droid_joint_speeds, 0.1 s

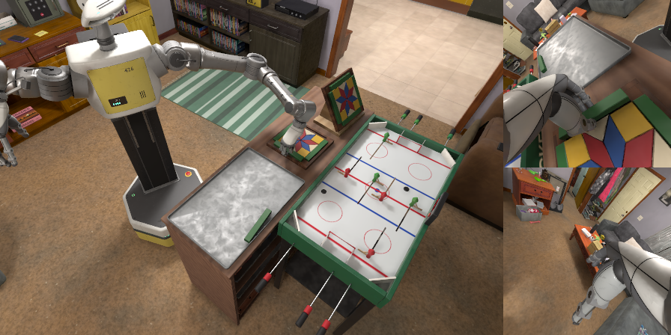R joints 90 115 -55 134 -85 89 -113, 376 -367 437, -1 0 -100, 91 -42 0, 104, tips 9 -10 133, 25 112 135, 7 113 135, -11 113 131. L joints 9 71 -10 85 97 -78 -71, 484 610 44, -7 17 -98, -35 92 18, 22, tips 15 -32 134, 26 -70 135, 7 -70 136, -11 -45 62. Torso joints 747. Base. Camera 1293 -21 1129, -56 30 -77, 46 89 0

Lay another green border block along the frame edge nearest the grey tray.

[0.00, 0.00, 0.00, 0.00, 0.00, 0.00, 0.00, 0.00, 0.000, 0.000, 0.000, 0.000, 0.000, 0.000, 0.000, 0.000, 0.000, 0.000, 0.000, 0.000, 0.00, 0.00, 0.00, -0.05, 0.01, -0.01, -0.05, 0.93, 0.000, 0.000, 0.000, 0.000, 0.000, 0.000, 0.000, 0.000, 0.000, 0.000, 0.000, 0.000, 0.000, 0.000, 0.000, 0.00]
